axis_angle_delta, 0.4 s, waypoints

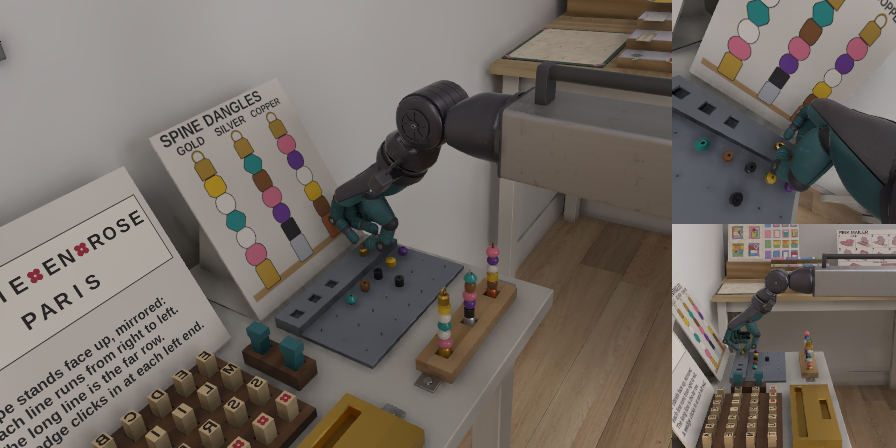R 811 272 826, -5 4 -100, 95 31 -4, 0, tips 17 34 104, 19 62 104, 6 36 87, -9 32 79, -18 32 70. Base. Camera 186 635 1300, 76 -39 -51, -51 -85 -11

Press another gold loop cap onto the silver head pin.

position: 0.0 0.0 -0.4; gripper: 0.1; thumb: 0.0 0.4 0.0; index: 0.0 -0.3 -0.1; middle: 0.0 -0.1 -0.1; ring: 0.0 0.0 -0.2; little: 0.0 0.0 0.1
base: 0.0 0.0 0.0
